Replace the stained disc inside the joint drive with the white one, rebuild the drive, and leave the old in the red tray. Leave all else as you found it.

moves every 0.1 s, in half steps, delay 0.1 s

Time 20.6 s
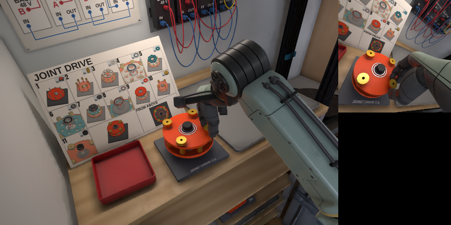C538 R511596355500600500500500600026t517534647i530578649m506578649r486550571e564577265

R493498483499546497500t501499501i500501500m501501501r500499504
R485500470i500502501m501501501r500499505
R468500481498502499500i500499500
R455502502
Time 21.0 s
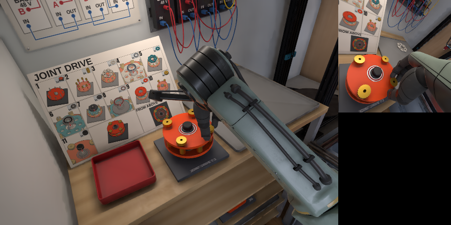C538 R510595353500600501534499594034t518532648i531585651m508584651r486548576e560577269

R474504534i499493498m500490497
R507504555i500498500m500486496
R536500537i500500501
R547498503m501500500
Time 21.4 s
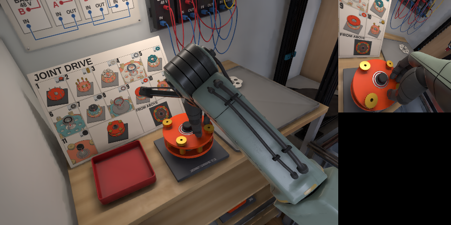C538 R506596359501600500533500594028t518532648i530579649m508580649r486548578e555576274

R552500484t499501500i500501500m500502501r500500501
R553502482t492505499m500503501
R532500462t491511499
R499502439t495510499
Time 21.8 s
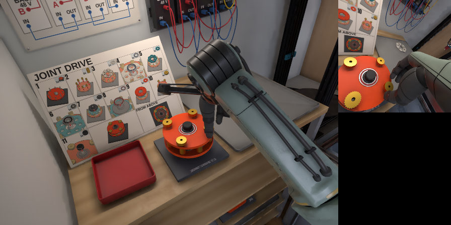C538 R516596357500600500533500594035t521526649i530580650m508580649r486548579e560577269

R468502458t500502500
R448500493t502499500
R434502516
R434502520t501498500i501485498
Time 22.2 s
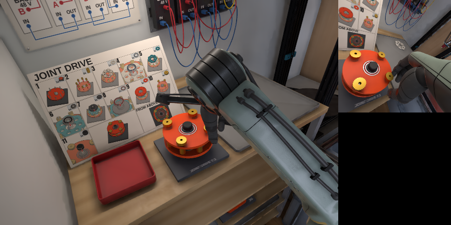C538 R513595350500600501535499594034t518533649i530593652m508581650r486548579e561577267

R464502539i500486498m501494499
R507502555i500497499m501487497
R539500536i500502500m500493498
R549500504m500499500
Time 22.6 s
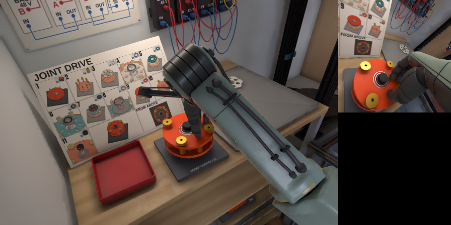C538 R506596359501600500533500594028t519531648i531577649m508581650r486548579e554576274

R551500487t499501500m500502501r500500501
R551500481t493506499
R530500461t492512498
R499502441t496509498
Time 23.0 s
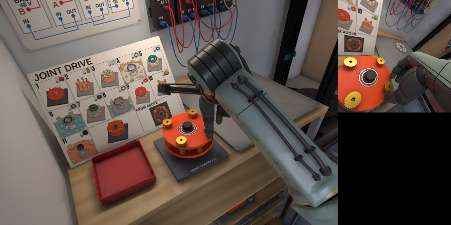C538 R516596357500600500533500594035t521526649i531580650m508580650r486548580e560577269

R468502458t500502500
R449500494t502499501
R434502516t502498501i500493499
R434502520i500485498
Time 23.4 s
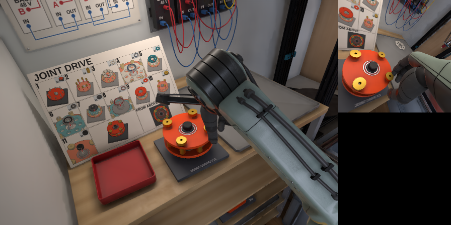C538 R513595350500600501534499594035t518533649i531593651m508580650r486548580e562577267

R464502539i499487498
R507502555i500497500m501488497
R536500537i500502501m500493498
R547500505m500499500
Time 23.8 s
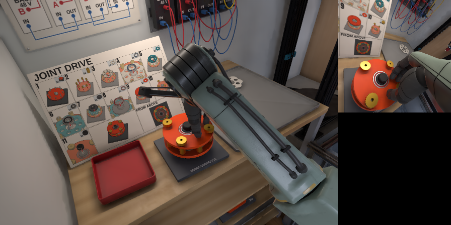C538 R506596359501600500533500594029t519531649i531577649m508581650r486548580e554576274

R551500486i500502500
R553500482t493505499m500502501
R532500462t491511498m500501500
R499502441t496509498
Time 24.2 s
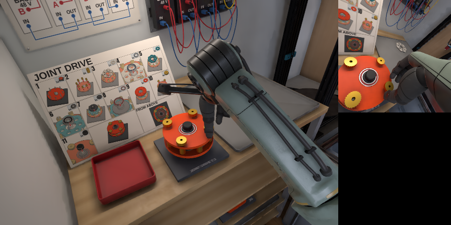C538 R516596357500600500533500594035t521526650i531580650m508580650r486548580e560577269

R468502458t500501500
R447500495
R434502516i501493499
R434502520t501499500i501485498
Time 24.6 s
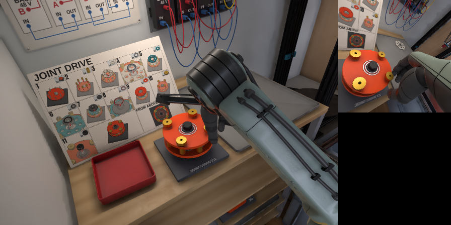C538 R513595350500600501534499594035t518532649i530593651m508580650r486548580e561577267

R464502539i499486498
R506502557i499496499m501488497
R536500537i500502500m500493498
R547500503m500499500
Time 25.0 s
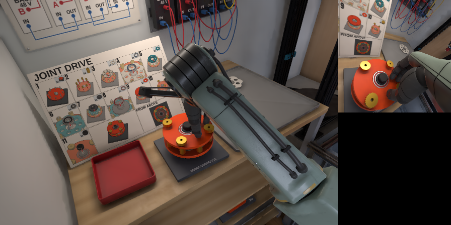C538 R506596359501600500533500594029t519531649i531577649m508581650r486548580e554576274

R551500486m500501501
R553500482t493505499m500502501
R530500461t492511498
R499500441t497508499
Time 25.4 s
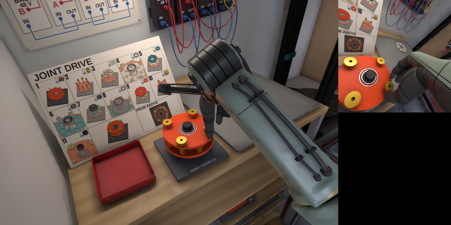C538 R516596357500600500533500594035t521526649i531580650m508580650r486548580e560577269

R468500458t500502500
R447500495t501499500
R434502516
R434502520i500485498
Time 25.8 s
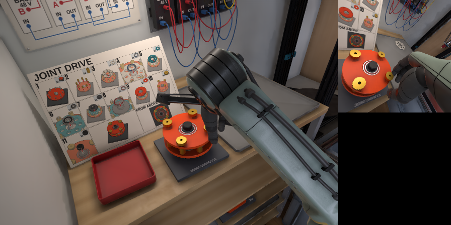C538 R513595350500600501534499594035t519533649i531593651m508580650r486548580e562577267

R464502539i498487498
R504502556i499496500m501488497
R536500537i500502500m500493498
R547500503m500498500
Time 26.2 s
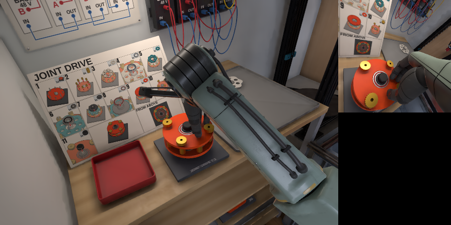C538 R506596359501600500533500594028t519532648i530577649m508581650r486548580e554576274

R551500486i500502500m500501500
R553500486
R539500496t492511498m500502500
R516500501t496510499
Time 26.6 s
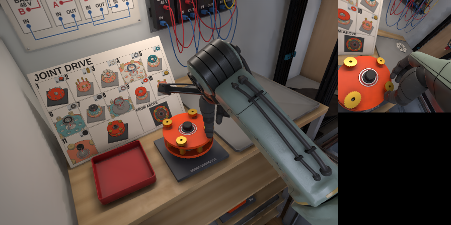C538 R516596358500600500533500594036t521525649i530580650m508580649r486548580e560577269

Rt500502500
hold
Rt502498500
hold
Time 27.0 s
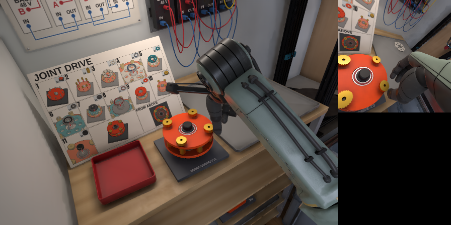C538 R518596358500600500533500594029t518533648i530580650m508581649r486548580e561577268

R497500484
R487500449
R473500442
R458498475
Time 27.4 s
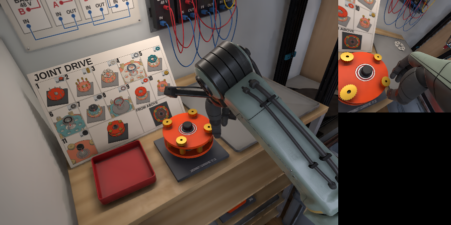C538 R517596353500600500533500594030t519532648i530580650m508581649r486548580e563577266

R445500507
R432502520i501487498
R448502529i500483498
R484502549i500488498m501489498
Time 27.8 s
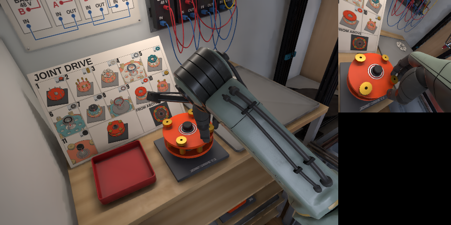C538 R508595352501600500535499594037t519532648i531586650m507590652r486548580e558577270

R523500550i500499500m500489498
R546498522i500504501m500497500
R551498494m500501500
R553500486
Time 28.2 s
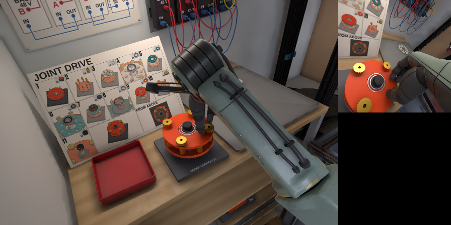C538 R509596360500600499533501594030t524529649i531578649m508579650r486548580e556576273

R544500475t491508499
R515500448t494511499
R482500446t498504500
R455500477t501500500
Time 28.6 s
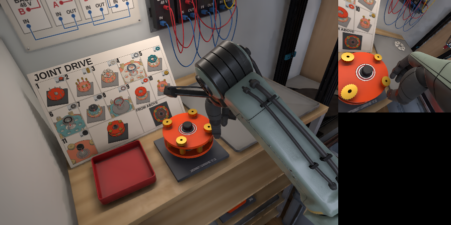C538 R517595353500600500533500594030t518532649i531580650m508581650r486548580e563577266

R441502508
R430502519i501488498
R448502529i500484497
R486502550i499490498m501489498
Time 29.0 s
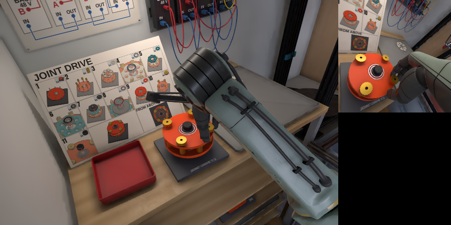C538 R508595352501600501535499594037t519532649i531586651m507591652r486548580e558577270

R523500550i500499500m501489497
R544498521i500503501m500497499
R551498494m500501500
R553500486
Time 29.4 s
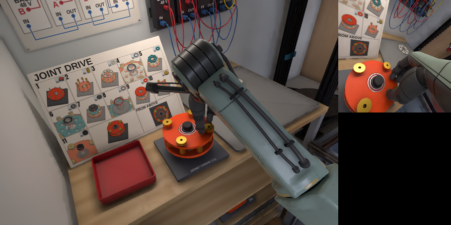C538 R509596360500600499533501594030t524529649i531578649m508579649r486548580e556576273

R544500475t491508499
R515500448t495511498
R482502446t499504499
R455500477t501500500
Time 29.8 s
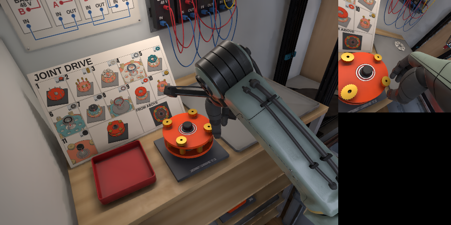C538 R517595353500600500533500594029t518532649i531580650m508581649r486548580e563577266

R441500508
R430504519i501489498
R451504528t501499500i499484498
R490502549i499493499m501488498
